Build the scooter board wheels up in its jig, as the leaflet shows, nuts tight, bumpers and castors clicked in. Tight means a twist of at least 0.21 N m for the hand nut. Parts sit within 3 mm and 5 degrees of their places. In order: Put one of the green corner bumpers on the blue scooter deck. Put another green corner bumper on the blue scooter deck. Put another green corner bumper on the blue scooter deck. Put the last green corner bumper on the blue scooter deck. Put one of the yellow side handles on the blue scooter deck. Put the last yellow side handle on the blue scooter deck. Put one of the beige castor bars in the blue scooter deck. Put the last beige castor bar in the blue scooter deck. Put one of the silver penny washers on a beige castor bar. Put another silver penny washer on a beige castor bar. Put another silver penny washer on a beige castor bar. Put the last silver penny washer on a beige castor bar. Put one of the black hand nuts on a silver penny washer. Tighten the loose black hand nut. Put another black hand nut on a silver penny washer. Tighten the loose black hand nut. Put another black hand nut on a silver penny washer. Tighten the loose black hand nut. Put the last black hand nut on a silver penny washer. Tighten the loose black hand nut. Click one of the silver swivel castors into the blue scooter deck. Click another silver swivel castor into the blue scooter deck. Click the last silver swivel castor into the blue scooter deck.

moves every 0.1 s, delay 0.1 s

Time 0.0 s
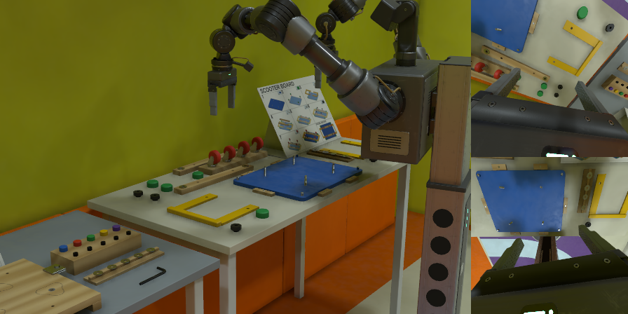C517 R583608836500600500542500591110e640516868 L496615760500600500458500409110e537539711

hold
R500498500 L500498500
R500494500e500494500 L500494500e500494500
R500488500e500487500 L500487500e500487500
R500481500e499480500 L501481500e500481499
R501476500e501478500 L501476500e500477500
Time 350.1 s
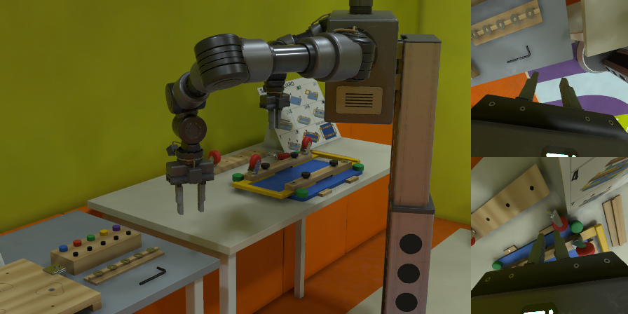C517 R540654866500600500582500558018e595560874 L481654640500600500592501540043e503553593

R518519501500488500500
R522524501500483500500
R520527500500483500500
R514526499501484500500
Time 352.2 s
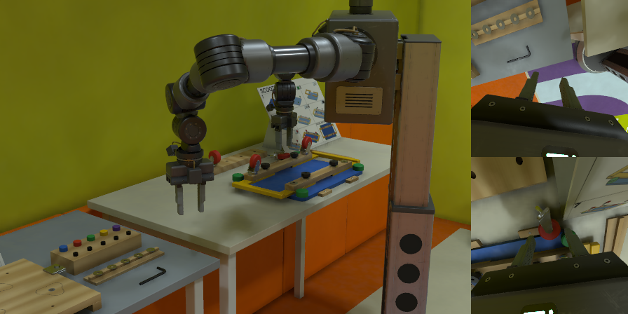C517 R550674866500600500561500580058e595564873 L481654640500600500592501540043e503553593

R500506500
R500506500
R500506500
R500506499
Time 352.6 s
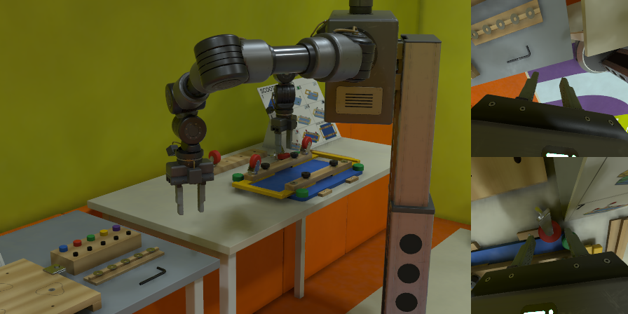C517 R550676866500600500561500579058e594565873 L481654640500600500592500540043e503553593

R500506500
R500506500
R500506500
R501506500
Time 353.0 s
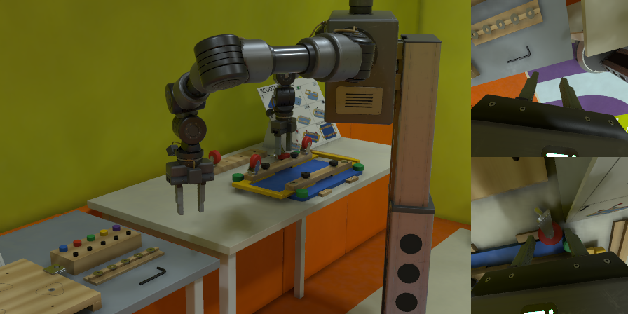C517 R549679866500600500561500579058e593566873 L481654640500600500592500540043e503553593

R501506500
R500506500
R500506500
R500506500
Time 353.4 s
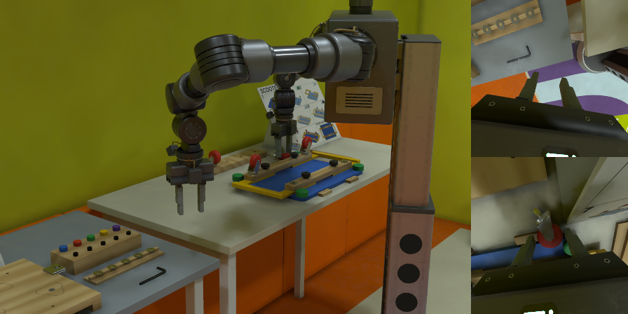C517 R550681866500600500561500579058e591567873 L481654640500600500592501540043e503553593

R500506500
R500504500
hold
hold
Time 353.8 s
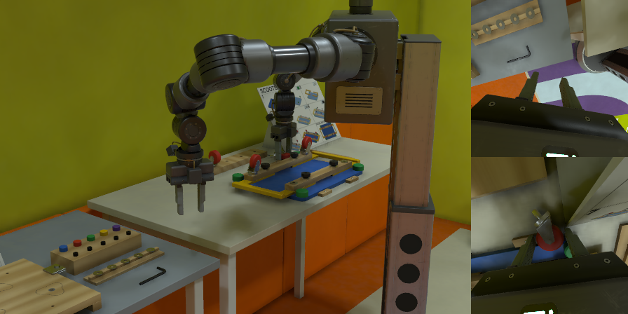C517 R550683866500600500561500580058e590567873 L481654640500600500592500540043e503553593

hold
R500500500500499500484
hold
hold
hold
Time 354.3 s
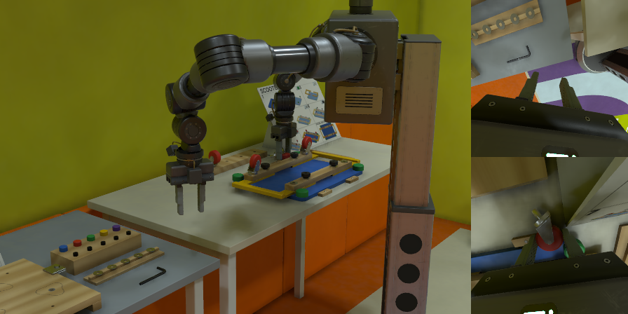C517 R550683866500600500560500580049e590567873 L481654640500600500592500540043e503553593

R500495499
R500487499500501500493
R500474500500501500504
R500461500
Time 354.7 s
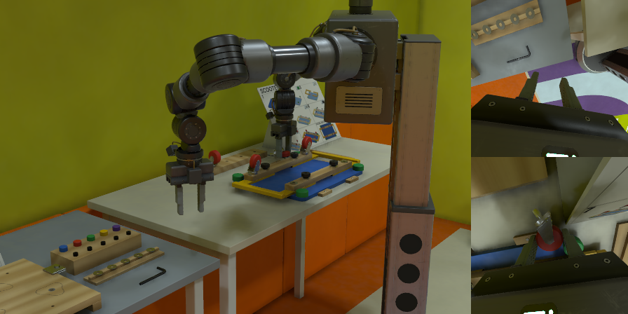C517 R550678866500600500561500580049e593566873 L481654640500600500592500540043e503553593

R500449500
R500441499
R500441499
R500448500
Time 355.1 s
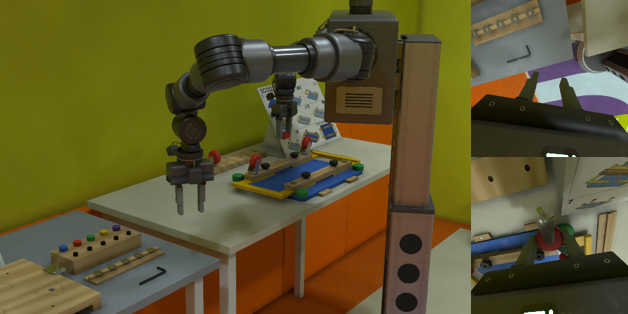C517 R550656866500600500561500580049e604561873 L481654640500600500592500540043e503553593

R500459500
R500470500
R500480500
R499488500
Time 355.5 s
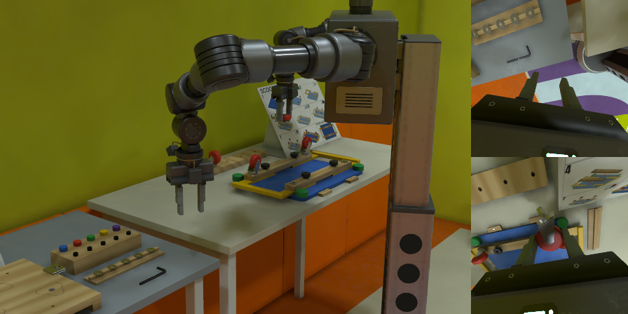C517 R550643866500600500561500579049e607560873 L481654640500600500592500540043e503553593

hold
R500498500
R500499500
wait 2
B500500498
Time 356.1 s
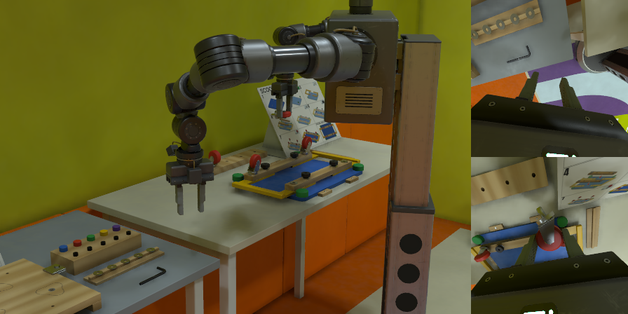C517 R550642866500600500561500580049e607559873 L481654640500600500592501540043e503553593

B500500492
B500500482
B500500470
R502500501 B500500460
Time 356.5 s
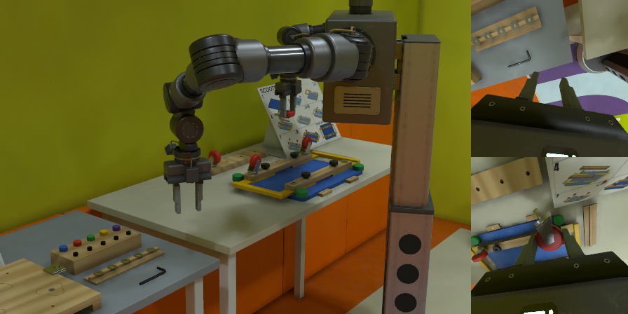C517 R557642868501600500564500576049e615559873 L477654646500600500594500535043e497553598

L500499502 B500500452
B500500444
L500500501 B500500437
R501500500 B500500430
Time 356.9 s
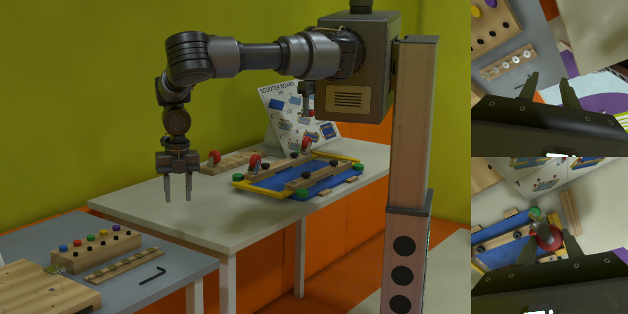C517 R584642874501600500576500565049e641559869 L468654668500600500598500519043e480553617

B500500426
B500500423
B500500419
R501499499501500500500 B500500419
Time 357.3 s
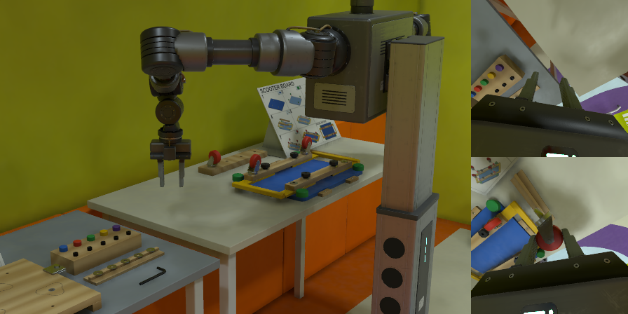C517 R622642875500600500589500546049e677559857 L462654701500600500600500496043e462553649

L500500500 B500500420
B500500422
B500500425
B500500430
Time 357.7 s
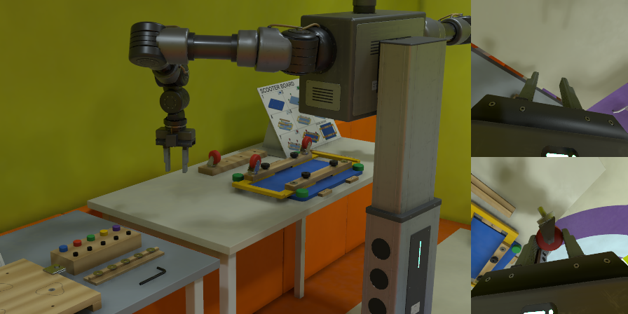C517 R660642866501600500597499524049e709559836 L463654735500600500596500473043e451553684

B500500436
R499499500 B500500444
B501500452
R498499500 L499500498 B501500460
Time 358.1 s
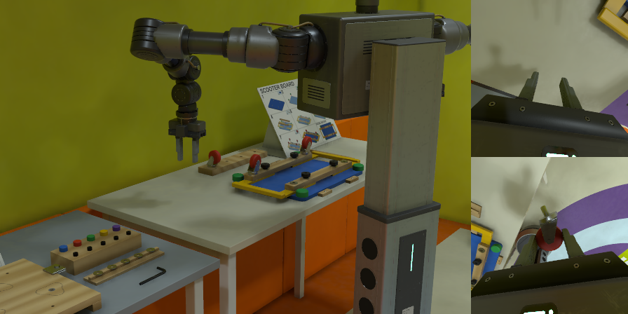C517 R685642855500600500600500507049e728559816 L469654759499600500590501457043e449553712

B500500469
B500500480
R499499500 B500500490
L499500498
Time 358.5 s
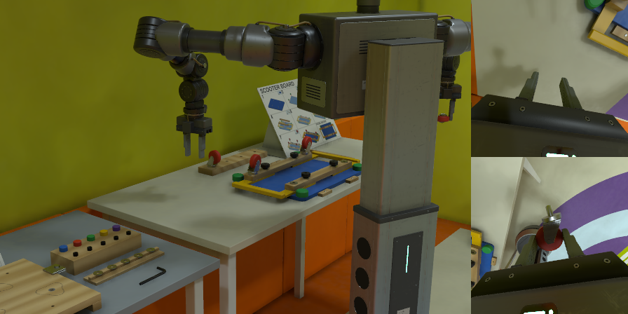C517 R694642849500600500600500500049e735559809 L473654768499600500587501451043e449553721

hold
hold
R500500500
hold
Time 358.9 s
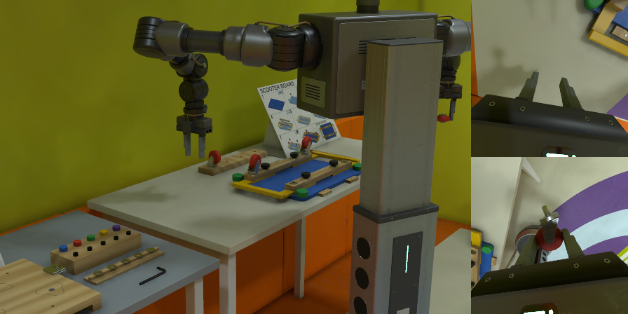C517 R694642849501600500600499500049e735559808 L472654768499600500587500451043e449553722

hold
hold
hold
R493503504500498500500
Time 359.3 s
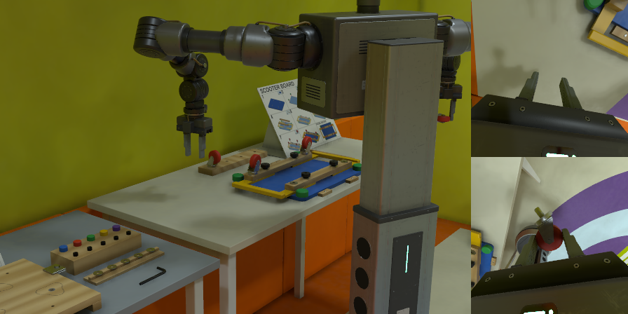C517 R694642849501600500600499500049e735559808 L473654768499600500587501451043e449553722

R486508510501496500500
R476514517502491500500
R467518524503486500500
R458521530504480501500
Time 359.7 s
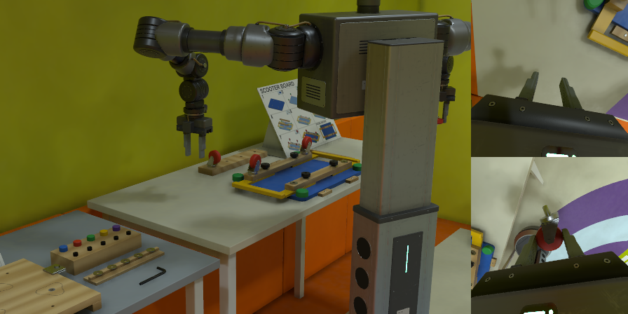C517 R686647855501600502599499511049e729560817 L473654768499600500587501451043e449553721

R452522533505476501500
R450523535506473502500
R448524535506471503500e464507534
R449525535506471504500
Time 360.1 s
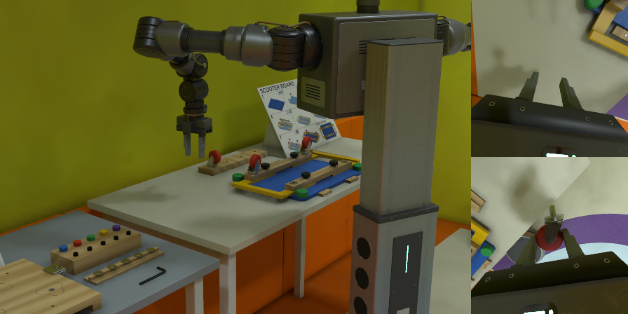C517 R666657868496600508589500545049e715563832 L472654768499600500587501451043e449553721

R450526534506472504500
R453528532505475503500
R456530529504478503500
R465530524503485502500
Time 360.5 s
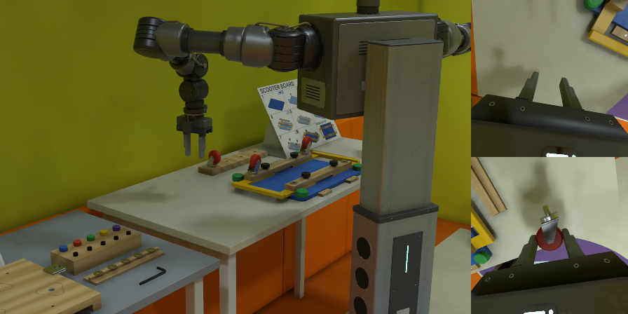C517 R649666879489599511571500571049e703567840 L472654768499600500587501451043e449554721

R475529518502492502500
R485525510501496501500
R493519505
R498511502
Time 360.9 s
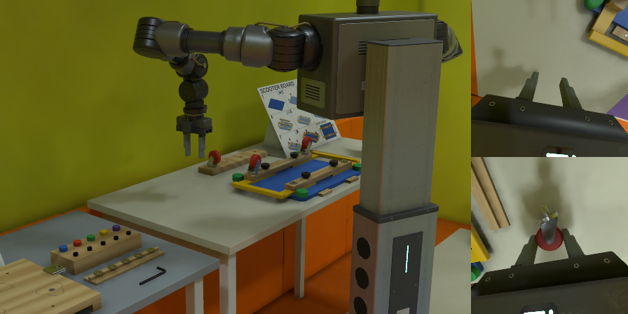C517 R639678885486598511562500578049e690575845 L472654768499600500587500451043e449554721

R499506501
hold
hold
hold
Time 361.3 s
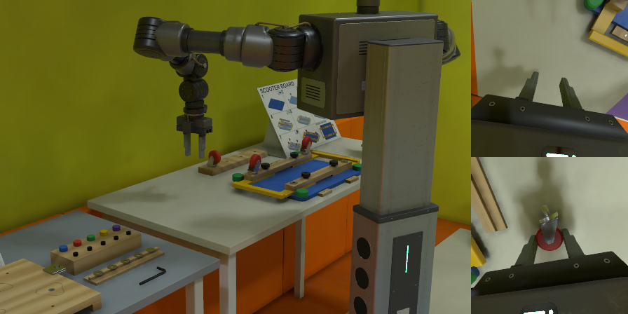C517 R639680886486598511562500578049e688577845 L472654768499600500587500451043e449554721

hold
hold
R501499499
hold
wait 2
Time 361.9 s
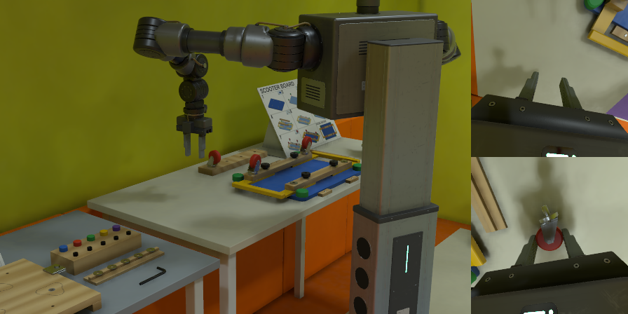C517 R639680885486598511562500578049e688577845 L472654768499600500587500451043e449554721

R500501500
R499503500
R499505500
R498505501
R498505501
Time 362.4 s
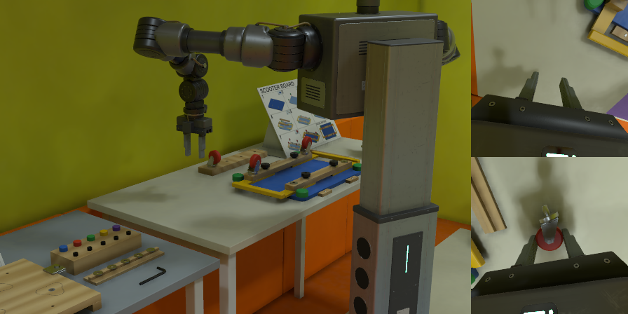C517 R639682886486598511562500578049e687578845 L472654768499600500587500451043e449554721

R499505501
R499506500
R500506499
R500505499
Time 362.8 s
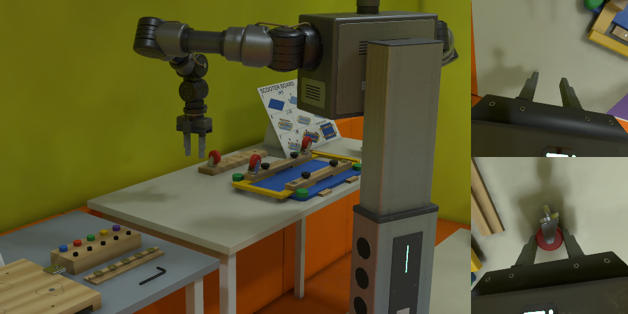C517 R638684886486598511562500578049e686579845 L472654768499600500587500451043e449554721

hold
R500499500
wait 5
R500500500500500500517
hold
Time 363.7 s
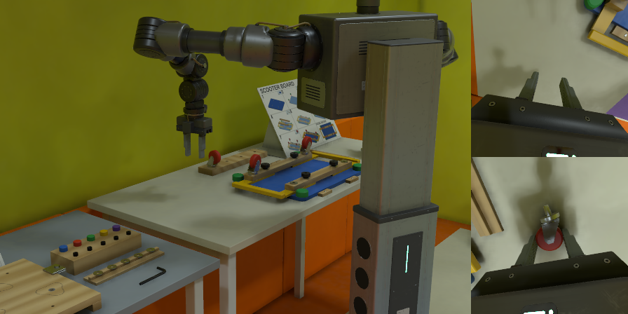C517 R639685886486598511562500578049e686580845 L472654768499600500587500451043e449554721

hold
hold
hold
R500499500504500504500
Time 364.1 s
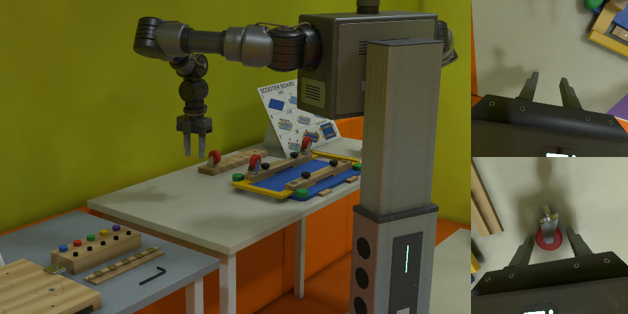C517 R638685886486598511562500578066e686580845 L472654768499600500587500451043e449554721

R500498500508501509500
R501498499513502515500
R501498499517502520500
R501499499519503522500
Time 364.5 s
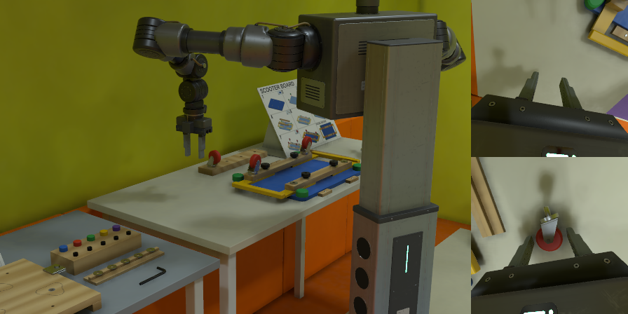C517 R638684886473593523564500577066e699582839 L472654768500600500587500451043e449554721

R501500500520503523500
R501500500517503519500
R501500500513502514500
R500499500507501508500
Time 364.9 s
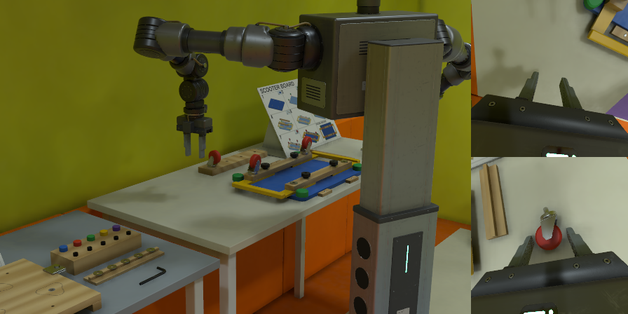C517 R639684886451575544566500575066e710587830 L473654768499600500587500451043e449554721

hold
R500500500501500501500
hold
hold
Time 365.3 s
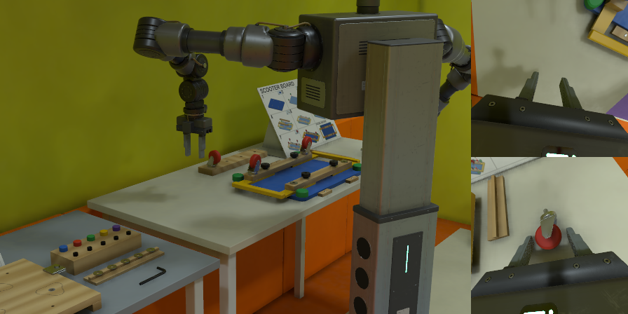C517 R639684886447570547567500574066e710588829 L472654768499600500587500451043e449554721

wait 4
R499501500
hold
hold
hold
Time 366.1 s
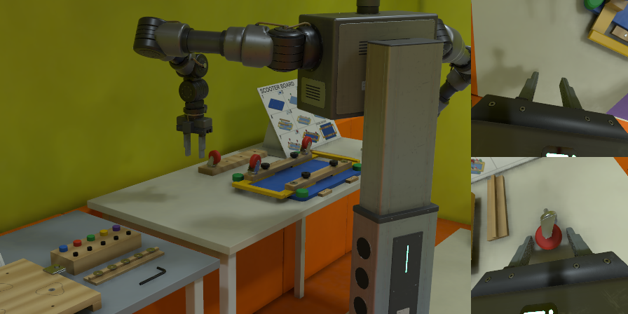C517 R638685886447570547567500574066e710589829 L472654768499600500587500451043e449554721

R500499500500500500476
hold
R500500500
hold
hold
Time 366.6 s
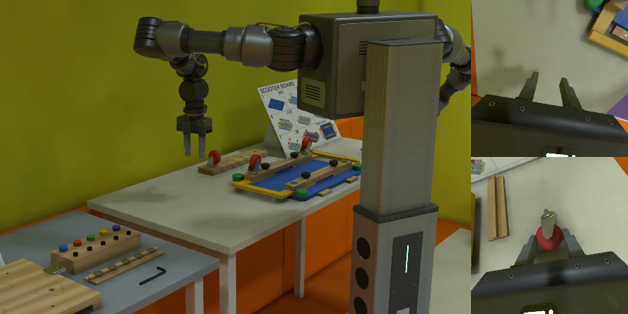C517 R638684886447570548567500574049e710589829 L472654768499600500587500451043e449554721

hold
R500497499
R500489499
R500478500500499500500e507483501
R499466500499495499500e510477500
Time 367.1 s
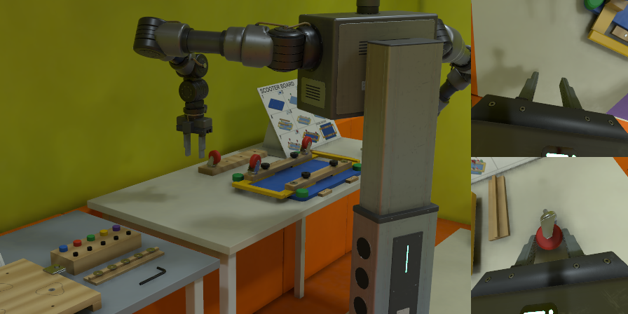C517 R638682886447571547567500574049e712586829 L472654768499600500587500451043e449554721

R499464501496487496500e509474501
R499474502492471491500e494474513
R500487504488457486500e472479528
R501494505487450482500e450482539
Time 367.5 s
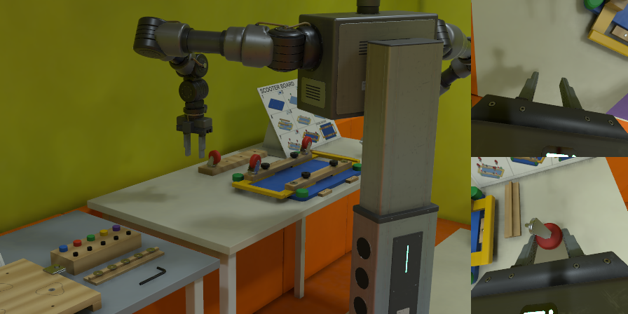C517 R638671886443577528545500589049e710576833 L473654767499600500587501451043e449554721

R503496505489449480500e430482546
R505497505493449479500e415480545
R506495507497449478500e405484539
R507495510501450477500e405494526
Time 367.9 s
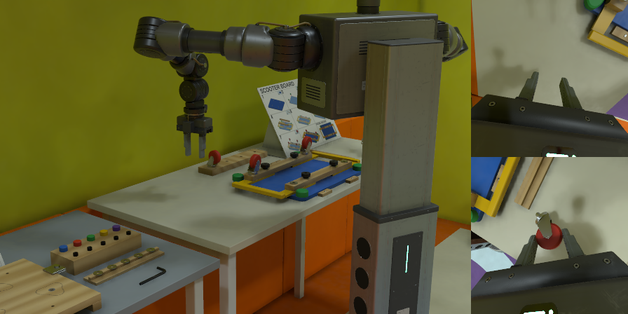C517 R640670888463592484478509597049e680569849 L473654768499600500587501451043e449553721

R507495512505449478500e415503516
R507497512508449479500e436505508
R507498513510448480500e460499503
R507498515513449482500e488492501
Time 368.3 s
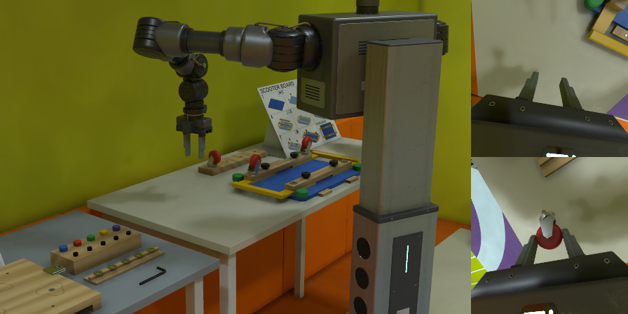C517 R643668893505598481424516563049e654570853 L472654768500600500587500451043e449553721

R506498517516449485500e510488502
R504497519519449488500e529490500
R501498520520448491500e544498496
R498496521521448495500
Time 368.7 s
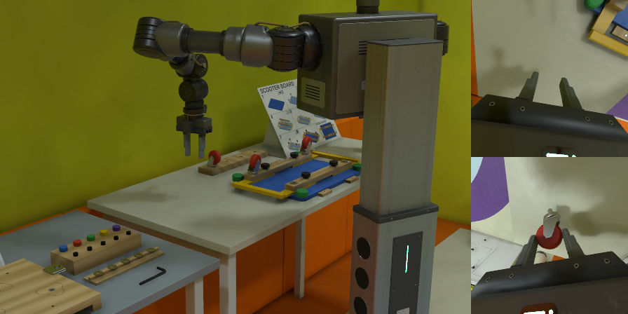C517 R645668899526596510404525513049e658566853 L472654768500600500587500451043e449554721

R496497520522449498500e560499488
R493497519522449502500e566502482
R492497518521450506500
R492498516519451509500e564514472
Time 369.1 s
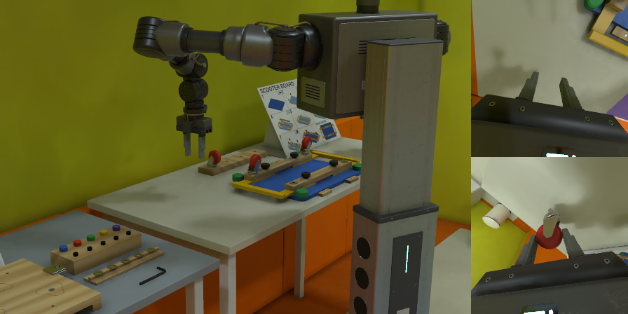C517 R642667908502584554421534450049e687567847 L472654768500600500587500451043e449554721

R493497515517454511500e552523472
R494498514515459511500e533525479
R495500512512467510500e513520489
R496506508508479507500
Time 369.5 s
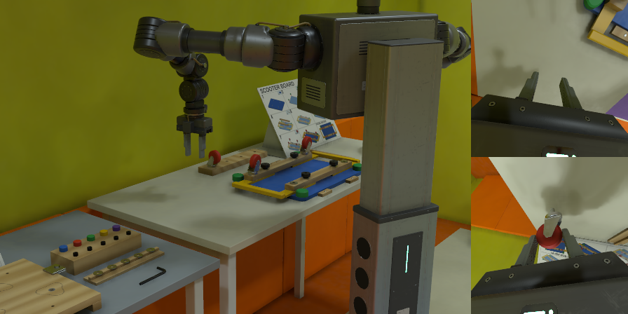C517 R640666913462571559451539422049e700573840 L473654768499600500587501451043e449554721

R497509506504489504500
R499509503
R500505501
hold
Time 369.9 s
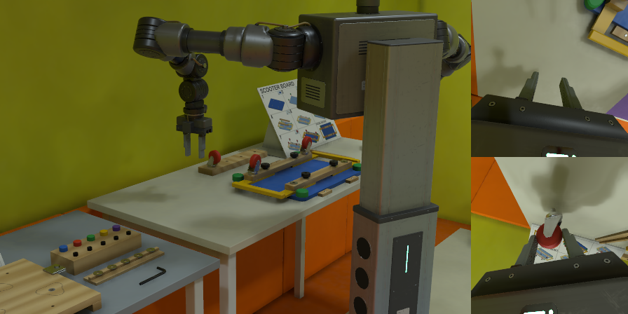C517 R639669916446564555464541416049e699579840 L472654768500600500587500451043e449554721

hold
hold
hold
R500501499
R500503498
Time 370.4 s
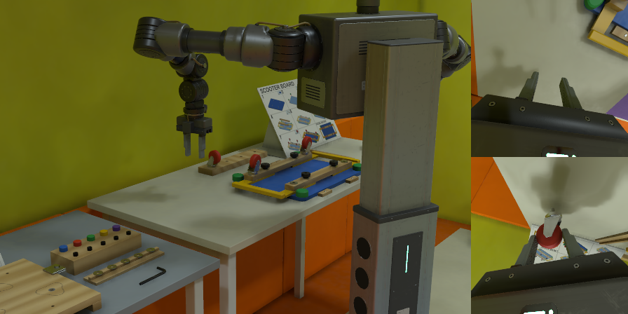C517 R639670915446564555464541416049e699579840 L472654768499600500587500451043e449554721

R500505498
R499506498
R499506498
R499504497
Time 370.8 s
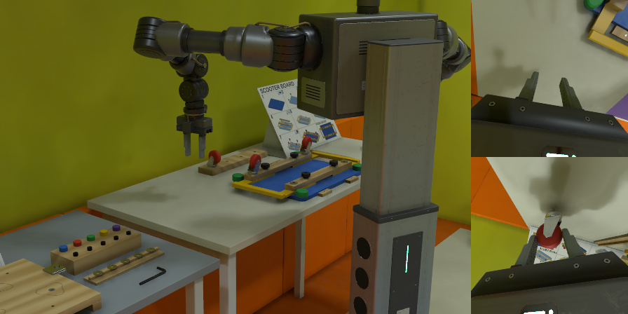C517 R638672915446564554464541416049e698581840 L472654768499600500587500451043e449554721

R499502496
R498501495
R498502494
R498502494
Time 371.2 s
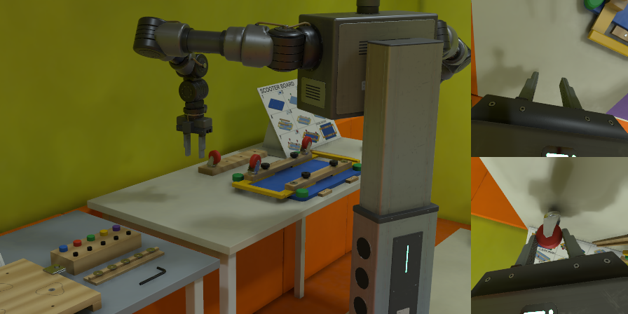C517 R638673913446564555464541416049e698581840 L472654768499600500587501451043e449553721

R498502494
R497502495
R497502495
R497502495
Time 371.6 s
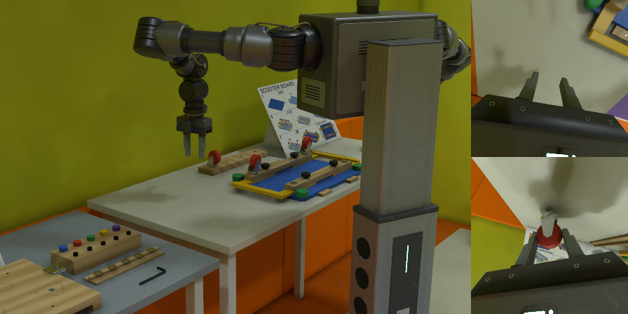C517 R637673911446564555464541416049e699581839 L472654768499600500587500451043e449554721

R497502495
R497502495
R497501494
R497501494
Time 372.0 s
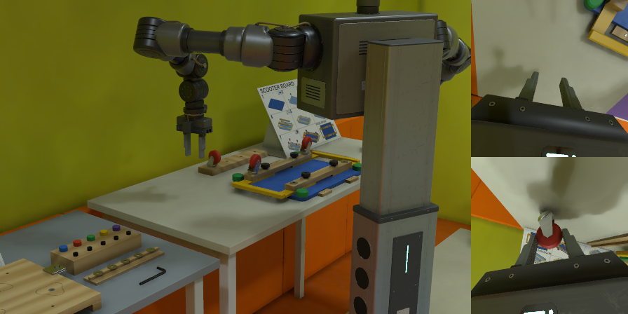C517 R636674909446564555464541416049e699581839 L472654768499600500587500451043e449554721

R498501494
R498501495
R497502495
R497502495
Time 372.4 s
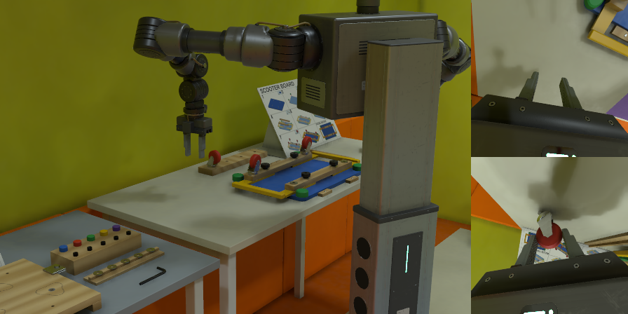C517 R635675906446564555464541416049e700582839 L472654768499600500587500451043e449553721

R497503494
R498503495
R498504495
R498504495
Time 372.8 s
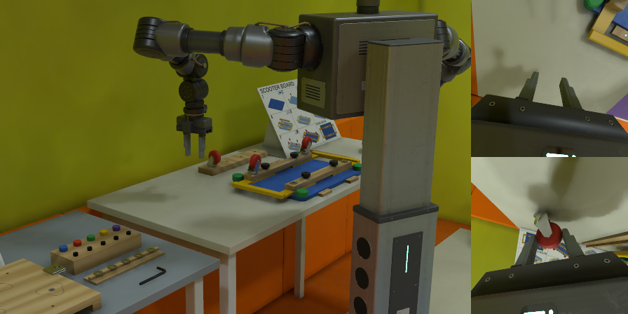C517 R634676904446564555464541416049e700582838 L472654768499600500587501451043e449553721

R498505495
R498504496
R498504497
R498504497
